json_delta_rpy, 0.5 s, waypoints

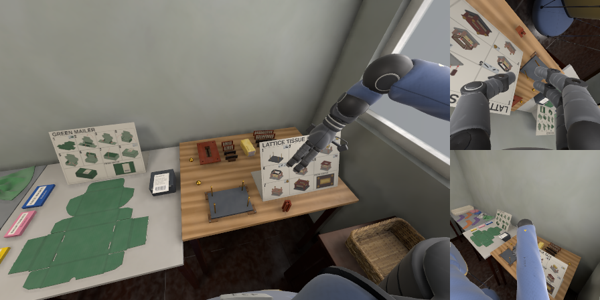R 504 -389 1111, 5 37 -93, -64 72 25, 36, tips 0 -30 177, 15 28 178, -15 28 178. Base. Head -13 43. Camera 134 -27 1596, 71 -15 -69, -22 -98 0

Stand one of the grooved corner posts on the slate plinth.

{"arm": {"position": {"x": -32.4, "y": 15.4, "z": -36.1}, "rotation": {"roll": -11.1, "pitch": 1.0, "yaw": 12.6}, "thumb": {"thumb_x": 0.0, "thumb_y": -0.7, "thumb_z": -0.2}, "index": {"index_x": 0.0, "index_y": 0.3, "index_z": 0.1}, "middle": {"middle_x": 0.0, "middle_y": 0.3, "middle_z": 0.1}}}
